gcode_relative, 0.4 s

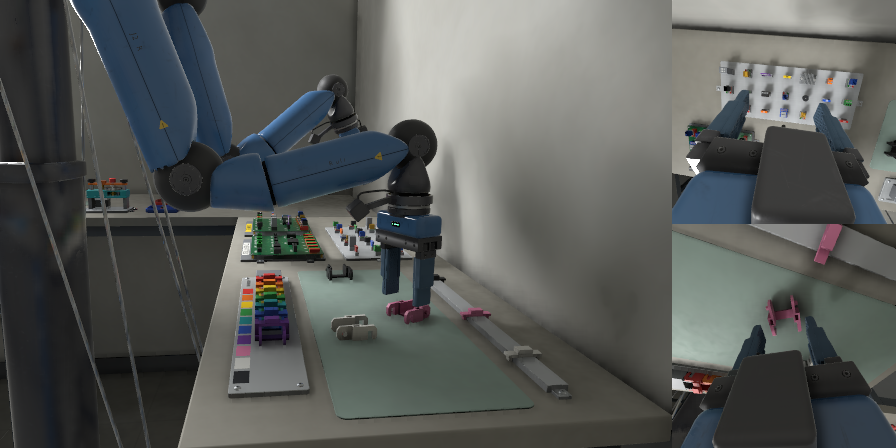R 509 -165 42, 1 0 -100, 54 -84 1, 59. L 492 391 182, 39 16 -91, 3 -99 -16, 94. Base. Camera 368 -916 278, 4 98 -17, 100 -4 2

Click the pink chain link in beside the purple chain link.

T1 G91 G1 X0.8 Y-0.2 Z-16.1 A0.0 B0.0 C0.5 S58.9
